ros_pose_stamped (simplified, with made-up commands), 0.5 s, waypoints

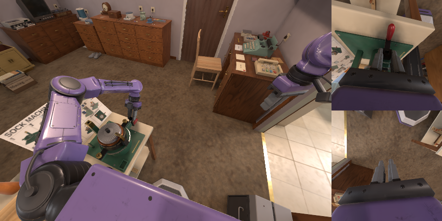R 510 -269 1149, 0 1 -100, -45 89 0, 14. L 454 372 855, -53 5 -85, -8 -100 -1, 24. Base. Head 18 52. Camera 122 23 1476, 58 19 -79, 31 -95 0
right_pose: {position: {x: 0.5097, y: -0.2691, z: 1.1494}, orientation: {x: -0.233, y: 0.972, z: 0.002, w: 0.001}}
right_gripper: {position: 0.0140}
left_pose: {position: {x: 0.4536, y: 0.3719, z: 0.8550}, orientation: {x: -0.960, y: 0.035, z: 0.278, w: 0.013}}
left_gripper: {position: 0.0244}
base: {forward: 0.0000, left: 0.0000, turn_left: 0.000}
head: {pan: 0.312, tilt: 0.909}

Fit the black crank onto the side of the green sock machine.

right_pose: {position: {x: 0.5092, y: -0.2693, z: 1.1495}, orientation: {x: -0.233, y: 0.972, z: 0.002, w: 0.002}}
left_pose: {position: {x: 0.4321, y: 0.3736, z: 0.8558}, orientation: {x: -0.961, y: 0.036, z: 0.275, w: 0.010}}
left_gripper: {position: 0.0141}
base: {forward: 0.0001, left: 0.0000, turn_left: -0.001}
